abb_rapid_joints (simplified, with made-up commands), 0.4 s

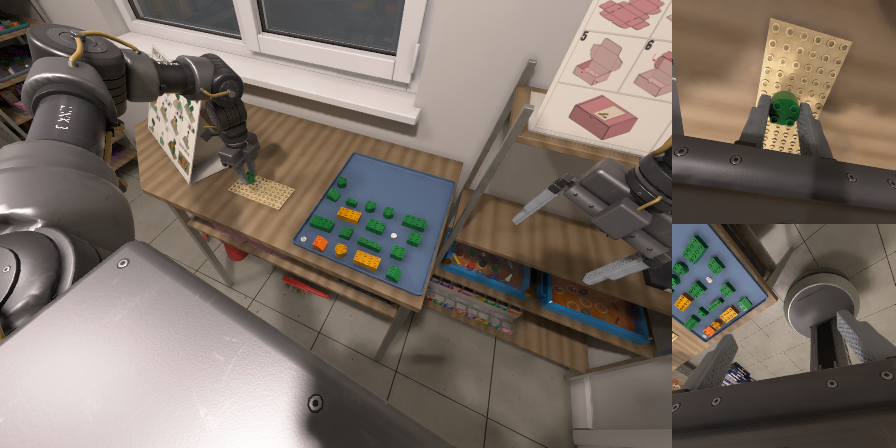R joints 135 22 -130 115 -41 32 -157, 468 -131 286, -5 21 -98, -32 -93 -18, 110. L joints 101 59 -126 76 -65 12 23, 506 573 66, 0 0 -100, 99 10 0, 30. Torso joints 711. Camera 115 39 619, 53 31 -79, 51 -86 0
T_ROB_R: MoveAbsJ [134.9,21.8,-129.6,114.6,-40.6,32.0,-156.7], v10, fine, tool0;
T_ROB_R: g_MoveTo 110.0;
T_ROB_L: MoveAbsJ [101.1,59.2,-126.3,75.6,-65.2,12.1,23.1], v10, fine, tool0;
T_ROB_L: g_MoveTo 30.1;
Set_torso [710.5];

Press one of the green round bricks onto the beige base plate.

T_ROB_R: MoveAbsJ [134.7,21.8,-129.7,114.7,-40.6,31.8,-156.7], v10, fine, tool0;
T_ROB_L: MoveAbsJ [95.5,59.7,-122.7,72.3,-63.9,11.1,19.3], v80, fine, tool0;
T_ROB_L: g_MoveTo 1.5;
Set_torso [712.3];
